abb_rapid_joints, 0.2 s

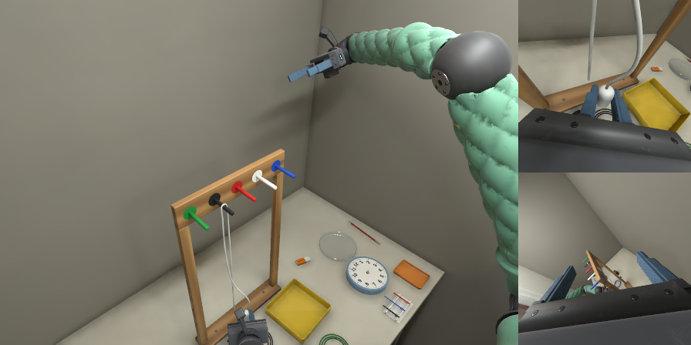R joints 149 -6 138 86 95 108 -85, 820 -340 764, 32 92 -24, 81 -40 -44, 110. L joints 26 40 -44 127 -152 53 23, 692 56 137, 66 -57 -49, -65 -76 0, 24. Torso joints 699. Base. Camera 281 462 1105, 53 -61 -59, -75 -66 0
T_ROB_R: MoveAbsJ [149.2,-6.1,137.9,86.1,94.7,108.4,-84.9], vmax, fine, tool0;
T_ROB_R: g_MoveTo 110.0;
T_ROB_L: MoveAbsJ [26.2,40.2,-44.2,127.2,-151.5,52.7,23.4], vmax, fine, tool0;
T_ROB_L: g_MoveTo 23.5;
Set_torso [698.7];
Set_base [0.0,0.0,0.0];

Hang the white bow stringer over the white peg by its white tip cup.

T_ROB_R: MoveAbsJ [149.1,-6.1,137.9,86.0,94.7,108.3,-84.8], vmax, fine, tool0;
T_ROB_L: MoveAbsJ [29.1,40.9,-43.6,131.6,-146.3,54.7,24.4], vmax, fine, tool0;
T_ROB_L: g_MoveTo 0.0;
